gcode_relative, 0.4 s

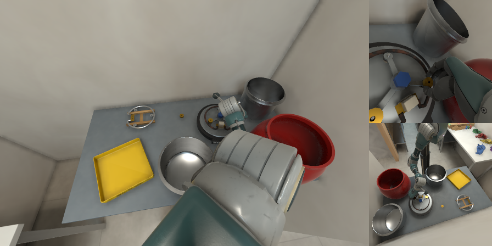R 193 -562 103, -1 0 -100, -27 -96 0, 20, tips 15 31 124, 24 67 125, 6 65 125, -10 41 63, -21 39 58. Base. Head -48 56. Camera 98 -57 733, 37 -41 -83, -74 -67 0

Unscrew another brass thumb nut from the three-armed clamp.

G91 G1 X-1.3 Y-1.0 Z-0.4 A0.4 B-0.2 C44.2 S3.9
M100 (thumb) 0.6 7.6 -3.4
M100 (index) -0.3 -5.1 -1.9
M100 (middle) 0.1 -3.9 -2.0
M100 (ring) -0.4 0.0 -4.0
M100 (little) 0.3 -0.1 -2.6
